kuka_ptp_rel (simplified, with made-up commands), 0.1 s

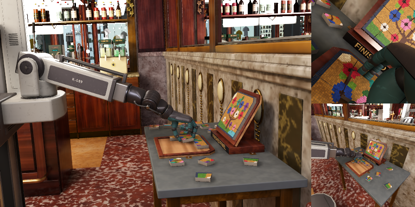R joints 18 72 31 32 -28 -40, 662 -132 31, 21 2 -98, 98 0 21, 45, tips 15 15 122, 23 75 123, 6 75 123, -8 29 66, -17 31 57. Torso joints 597. Base. Camera 313 -1484 410, 16 97 -16, 98 -17 -4

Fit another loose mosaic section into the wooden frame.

PTP_REL {A1 0.04, A2 0.08, A3 -0.1, A4 -0.03, A5 -0.08, A6 0.02}
GRIP(46.9)
SET_middle({middle_x 0.1, middle_y 1.7, middle_z 0.3})
